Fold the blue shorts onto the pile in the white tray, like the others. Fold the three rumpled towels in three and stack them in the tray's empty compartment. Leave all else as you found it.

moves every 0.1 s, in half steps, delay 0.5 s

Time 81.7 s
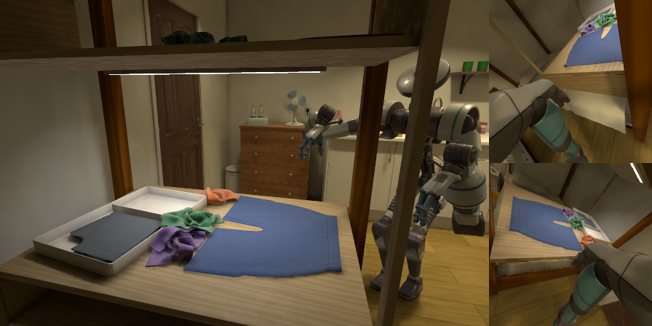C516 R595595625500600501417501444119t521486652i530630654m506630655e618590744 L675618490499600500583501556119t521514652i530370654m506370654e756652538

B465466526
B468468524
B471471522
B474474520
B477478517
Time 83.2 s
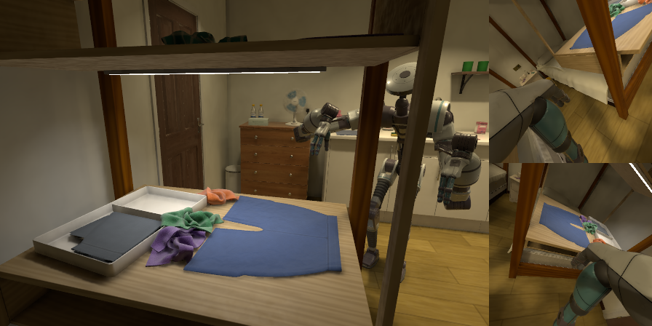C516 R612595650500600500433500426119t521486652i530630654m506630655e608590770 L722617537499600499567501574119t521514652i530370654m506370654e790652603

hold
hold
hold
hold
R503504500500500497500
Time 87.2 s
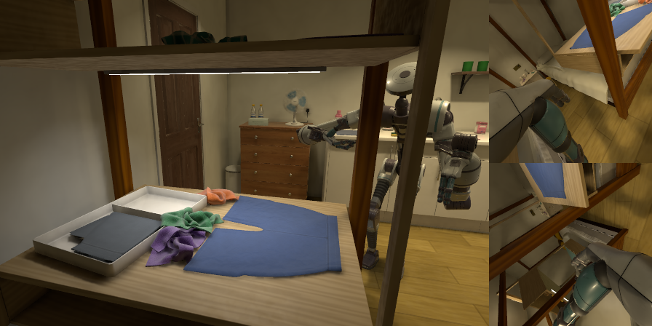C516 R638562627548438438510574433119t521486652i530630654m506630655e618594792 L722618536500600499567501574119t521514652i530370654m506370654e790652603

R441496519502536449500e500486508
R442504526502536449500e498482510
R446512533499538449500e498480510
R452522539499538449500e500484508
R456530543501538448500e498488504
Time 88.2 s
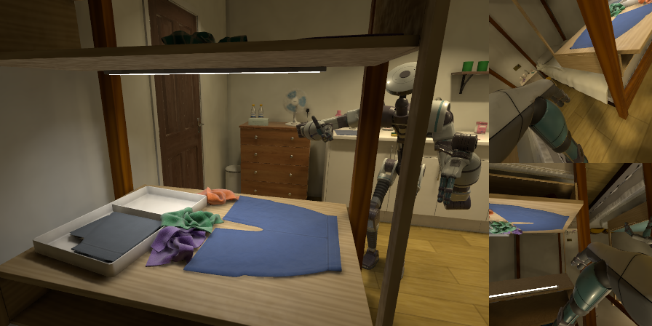C516 R600560637436448444526554420119t521486652i530630654m506630655e618586798 L722618536500600499567501574119t521514652i530370654m506370654e790652603

R509546454485514446500e478542420
R518532446487508450500e479532418
R522522444488506454500e479524421
R522506447488508457500e478512423
R523498454488508460500e479500430
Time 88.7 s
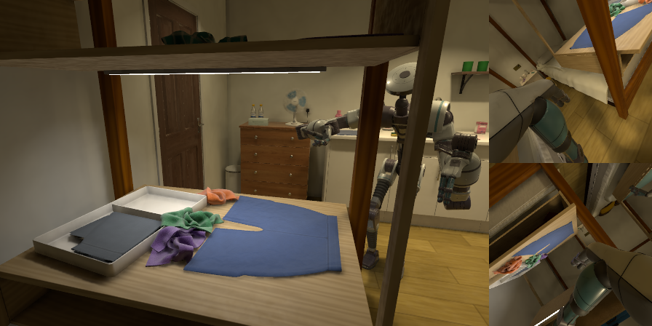C516 R593574643407487467527535410119t521486652i530630654m506630655e616589793 L722618536500600499567501574119t521514652i530370654m506370654e790652602

R518486464489508461500e480488440
R515476475492510461500e479480448
R512466486493512463500e479472454
R509458498493514463500e480466464
R507454507493518463500e480462472
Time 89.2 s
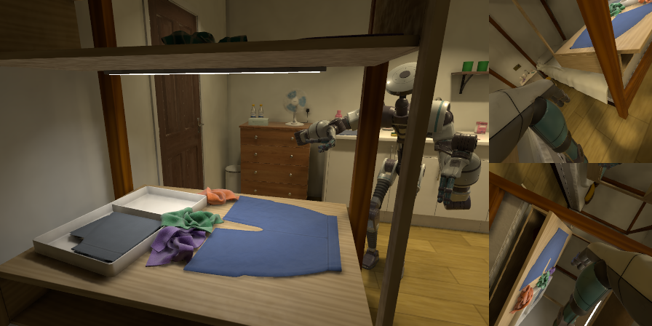C516 R598582628407527475528509404119t521486652i530630654m506630655e610597768 L722618536500600499567501574119t521514652i530370654m506370654e790652602

R506450519493520460500e483458478
R509452527492524456500e485458484
R510460534491526451500e491464490
R513478534492528453500e492474500
R510496532492528456500e497486503
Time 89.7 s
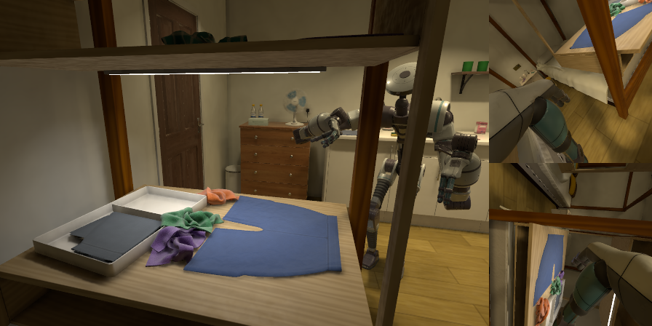C516 R602575626418555483517494402119t521486652i530630654m506630655e605589757 L722618536500600499567501574119t521514652i530370654m506370654e790652602

R508512523493528460500e500498503
R506524519495528462500e503506503
R506532516496528466500e503510503
R504534513496526469500
R502536511496524472500
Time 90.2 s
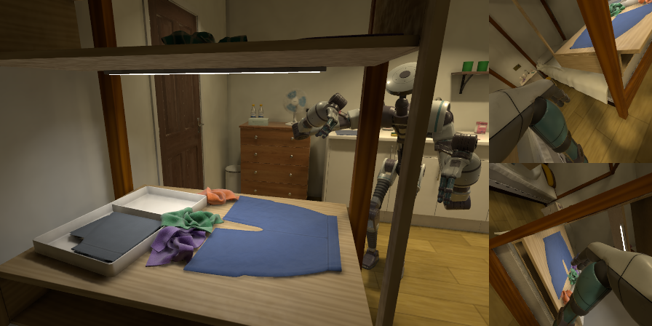C516 R605568634441581493492485401119t521486652i530630654m506630655e602582755 L722618536500600499567501574119t521514652i530370654m506370654e790652603

R501536510495524474500
R501536510498522477500
R502534509498520480500
R501532507497520481500
R501530507498518483500
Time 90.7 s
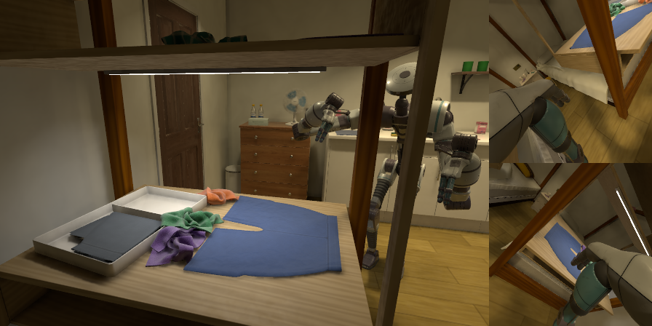C516 R608576639471596499461488409119t521486652i530630654m506630655e603584757 L722618536500600499567501574119t521514652i530370654m506370654e790652603

R501526507499516484500
R501522504499514487500
R500518503499512490500
R500516503499510493500
R500514503500508494500
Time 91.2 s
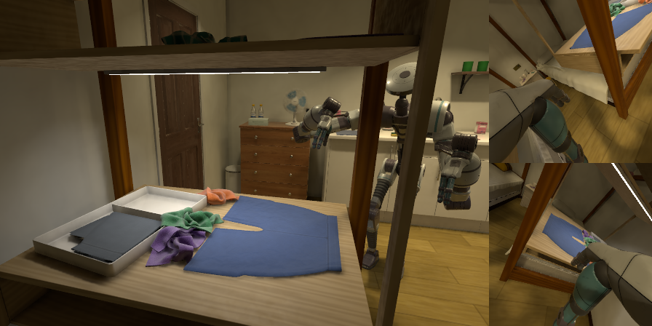C516 R609585641488599500444493417119t521486652i530630654m506630655e605588759 L722618536500600499567501574119t521514652i530370654m506370654e790652603

R500510503
R501506501500502497500e500496506
hold
hold
hold
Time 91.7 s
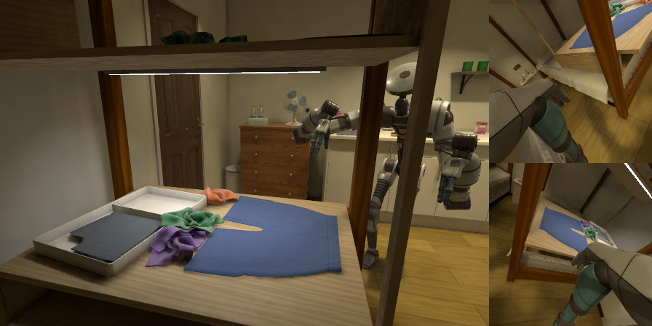C516 R610590642499600500434499425119t521486652i530630654m506630655e606591760 L722618536500600499567501574119t521514652i530370654m506370654e790652603

L500498500
L497494500
L492486500499502501500e509490486
L487478498494502503500e519484477
L485470498494502503500e524478467
L480464502494502503500e526472460
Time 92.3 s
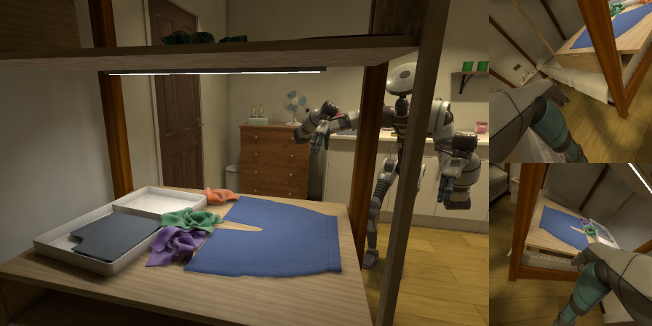C516 R610591642500600500434500425119t521486652i530630654m506630655e606591761 L722618536500600500567501574119t521514652i530370654m506370654e790652602

L477460502493504504500e532466455
L477458505493504504500e537460452
L476458509494504505500e542454448
L477458510496504504500e546446447
L480464513497504503500e552442447
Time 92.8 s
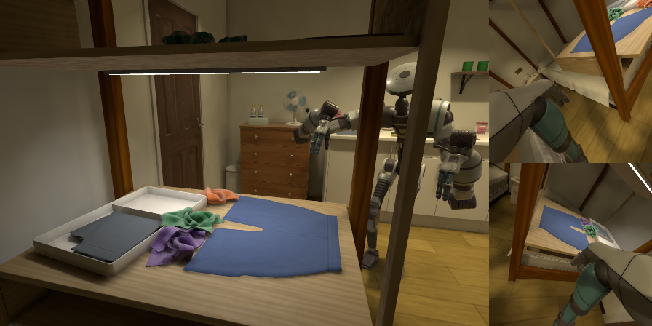C516 R610591642500600500434500425119t521486652i530630654m506630655e606591761 L719612536498600496568504573119t521514652i530370654m506370654e793649598

L482466516497504503500e553438448
L487474518e557436453
L492480518501502501500e558432457
L499488517506500500500e560432461
L502494517e558434466
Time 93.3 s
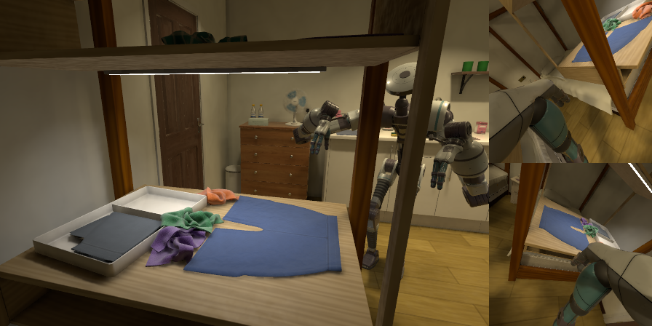C516 R610591642500600500434500425119t521486652i530630654m506630655e606591761 L712601538496599490571510570119t521514652i530370654m506370654e806634582

L508496514507498499500e556434470
L512500513507496499500e555436477
L514502512507496499500e552442482
L516508512507496499500e546448488
L517506509509494498500e540454490
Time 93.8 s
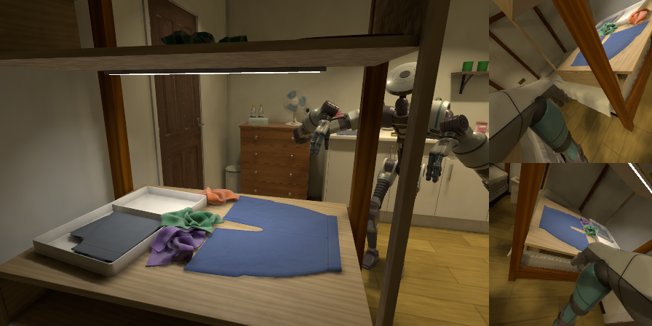C516 R610591642500600500434500425119t521486652i530630654m506630655e606591761 L711596543497600491571509570119t521514652i530370654m506370654e820617570

L514506506507494499500e531462493
L511504503506496500500e524472497
L508506503504498499500e517482498
L506502500e510488499
hold
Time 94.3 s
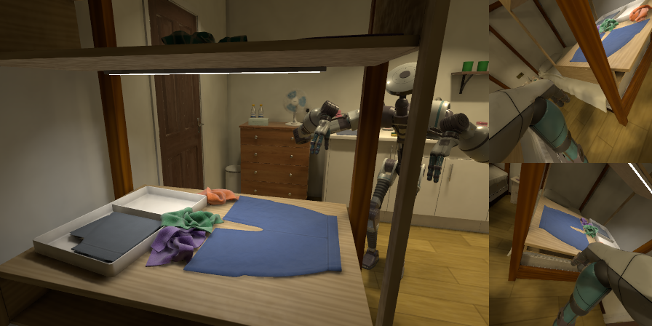C516 R610591642500600500434500425119t521486652i530630654m506630655e606591761 L714598546499600496569503573119t521514652i530370654m506370654e831604566

hold
hold
hold
B501498501
B501495502
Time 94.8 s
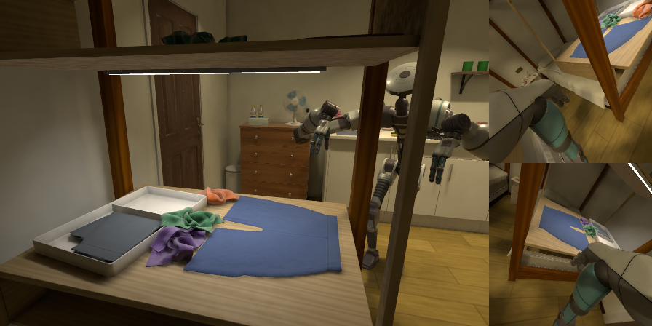C516 R610591642500600500434500425119t521486652i530630654m506630655e606591761 L716599547500600500567500574119t521514652i530370654m506370654e836597565

B502491503
B502489503
B503486504
B503484505
B504482506
B504479507
B505477508
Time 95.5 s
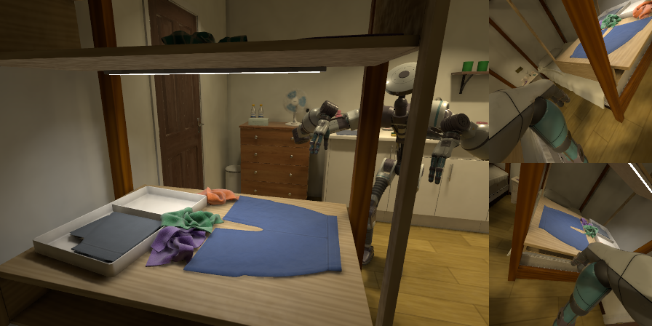C516 R609591642500600500434500425119t521486652i530630654m506630655e604591761 L715599548500600500566500575119t521514652i530370654m506370654e836598566

B505475508
B506473509
B506470509
B507468510
B507467511
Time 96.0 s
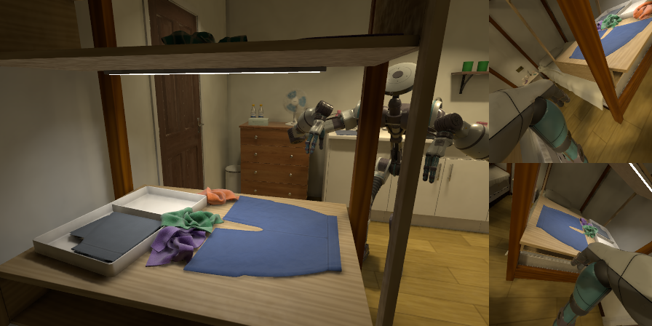C516 R602591644500600500436500423119t521486652i530630654m506630655e596591762 L711599552500600500565500576119t521514652i530370654m506370654e831598572

B508466512
L500500500 B508464512
B508463512
B508461512
R499500501 B508460513
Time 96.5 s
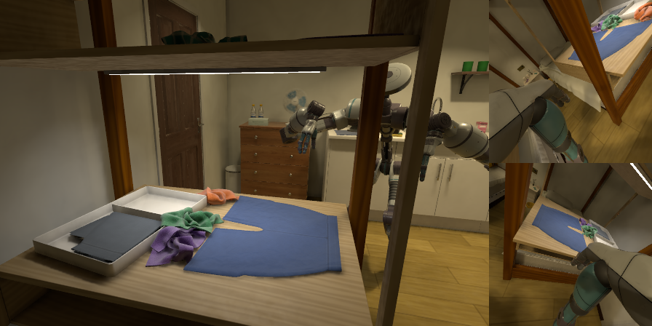C516 R591591646500600500438500421119t521486652i530630654m506630655e581591764 L703599557500600500562500578119t521514652i530370654m506370654e822598582

B509460513
B509460513
B509459513
B509458514
B509458514
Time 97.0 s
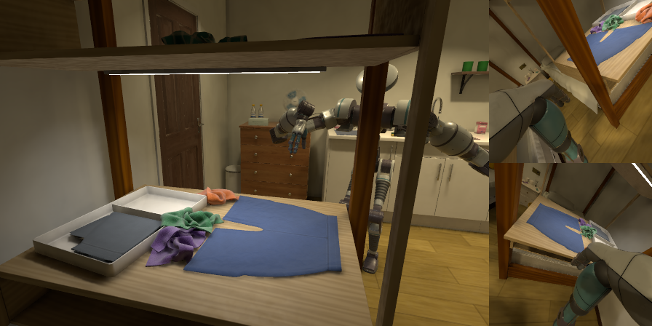C516 R577591647500600500442500419119t521486652i530630654m506630655e563591765 L693599564500600500559500581119t521514652i530370654m506370654e811598593

B509458513
B509459513
B509459513
B509460513
B509461513
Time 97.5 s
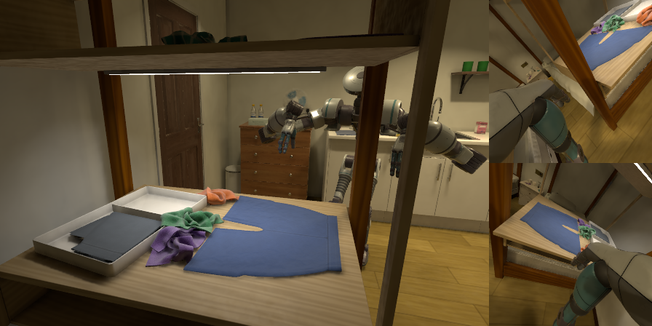C516 R562591649500600500446500416119t521486652i530630654m506630655e541591765 L681599571500600500554500584119t521514652i530370654m506370654e798598606

B508462513
B508463512
B508464512
B507465511
B507467511
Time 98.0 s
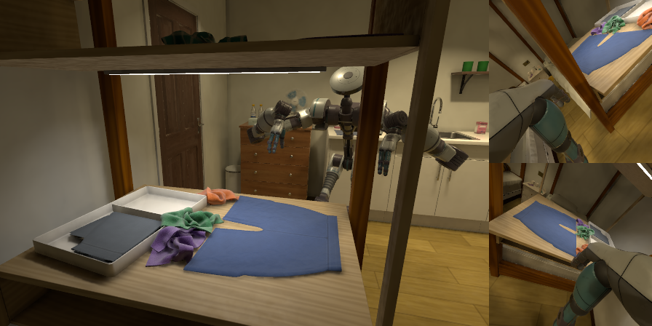C516 R544591649500600500450500413119t521486652i530630654m506630655e516591765 L668598578500600500550500587119t521514652i530370654m506370654e782598620

B507469510
B506471510
B506472509
B505474508
B505477507
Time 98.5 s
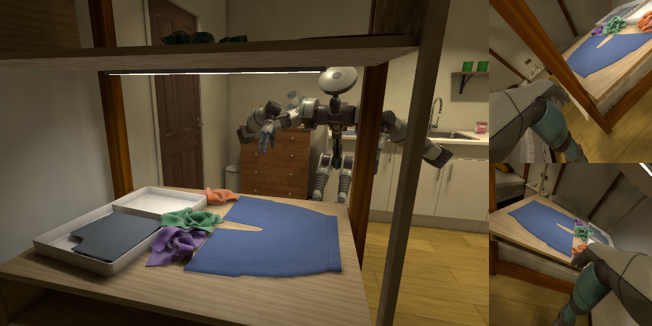C516 R532591649500600500454500411119t521486652i530630654m506630655e501591763 L658599583500600500547500588119t521514652i530370654m506370654e772598629

B504480507
B504482506
B503484505
B503487504
B502489504
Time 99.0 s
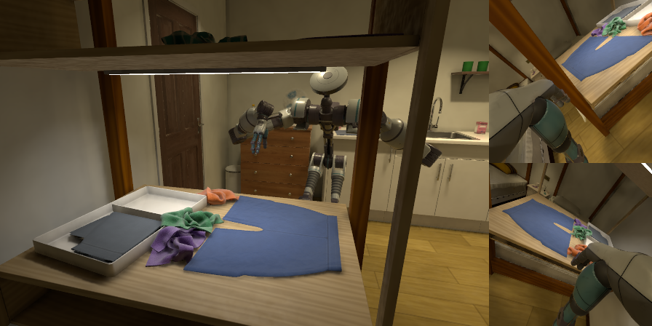C516 R521591649500600500457500410119t521486652i530630654m506630655e484591762 L649598587500600500543500590119t521514652i530370654m506370654e760598637

B502492503
B501495502
B501497501
B500498500
B501496501
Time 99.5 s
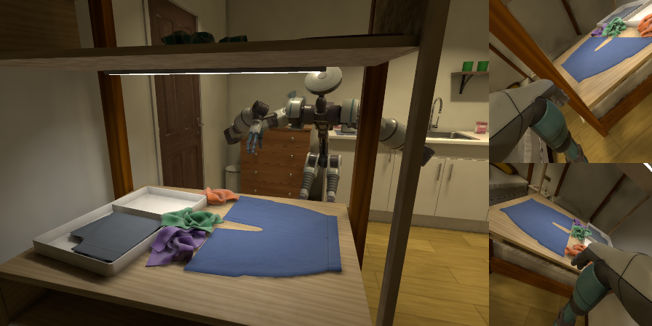C516 R515591648500600500459500409119t521486652i530630654m506630655e476591760 L645598589500600500542500591119t521514652i530370654m506370654e754598641

B502492503
B504487504
B505482505
B505479506
B506475508
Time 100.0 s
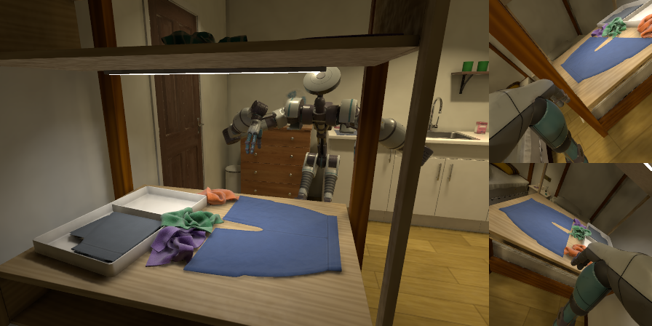C516 R514591648500600500459500409119t521486652i530630654m506630655e474591760 L644599589500600500541500591119t521514652i530370654m506370654e753598642

B507472509
B508470510
B509467511
B510465511
B510463512
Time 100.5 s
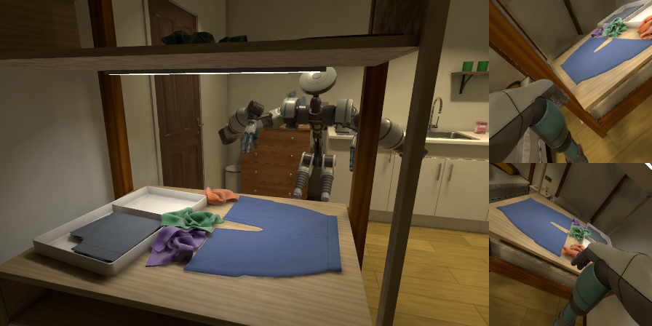C516 R508591647500600500461500408119t521486652i530630654m506630655e468591759 L639599590500600500540500592119t521514652i530370654m506370654e748598645

B510462512
B510461512
B511460512
B511460513
B511461513
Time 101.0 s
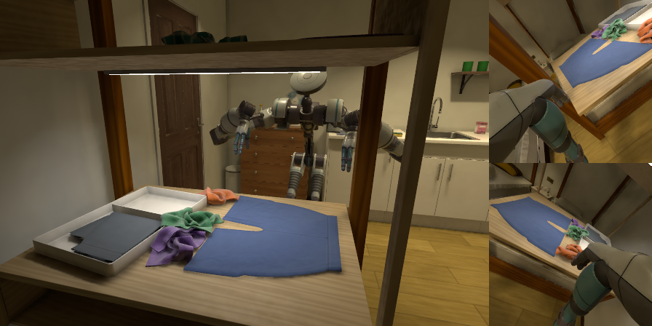C516 R495591645500600500464500407119t521486652i530630654m506630655e451591755 L628599593500600500536500593119t521514652i530370654m506370654e736598652

B510462512
B509463511
B509465511
B509467511
B508470510
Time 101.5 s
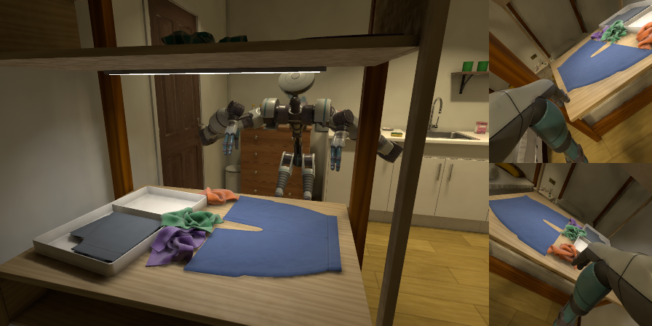C516 R480591641500600500469500405119t521486652i530630654m506630655e431591749 L615599596500600500532500595119t521514652i530370654m506370654e720598659

B507473509
B506476507
B506479506
B505483505
B503487505
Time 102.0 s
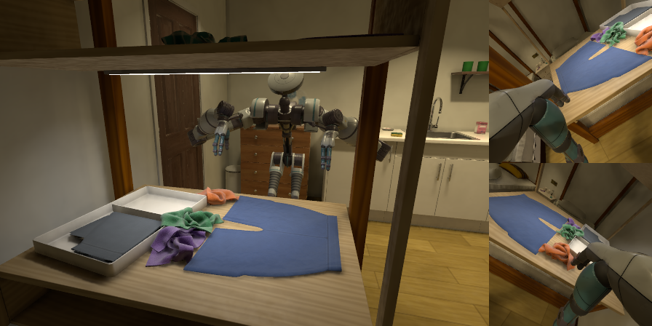C516 R465591637500600500473500404119t521486652i530630654m506630655e410591743 L602599598500600500528500596119t521514652i530370654m506370654e703598666

B502492503
B501496501
B504498500
B513497500
B527494501
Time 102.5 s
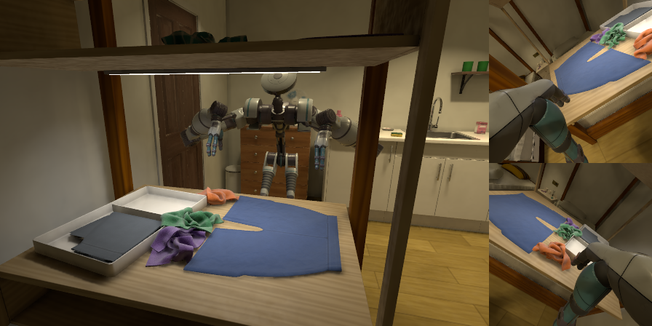C516 R458591635500600500475500403119t521486652i530630654m506630655e401591740 L596598599500600500526500597119t521514652i530370654m506370654e695598669

B540491501
B551489501
B558487500
B562486500
B563486501
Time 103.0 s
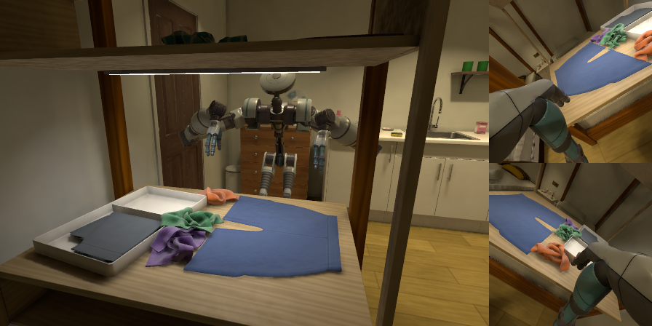C516 R456590631500600499475499403119t521486652i530630654m506630655e397591734 L594598596500600499525501597119t521514652i530370654m506370654e691598665

B561486501
B556487501
B548489500
B537492500
B524495500
